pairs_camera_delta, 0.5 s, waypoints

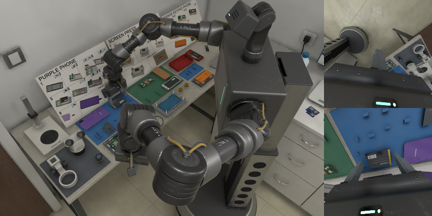R -245 -54 1502, 0 66 75, -69 54 -47, 89. L -96 214 958, 0 66 75, -99 -13 11, 0. Base. Camera 1967, 0 -66 -75

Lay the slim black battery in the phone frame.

R: position x=-10 y=+13 z=+29 rotation rx=+0.0 ry=+0.3 rz=+0.4 | L: position x=+0 y=+0 z=+0 | base forward=+0 left=+0 turn_left=+0.0
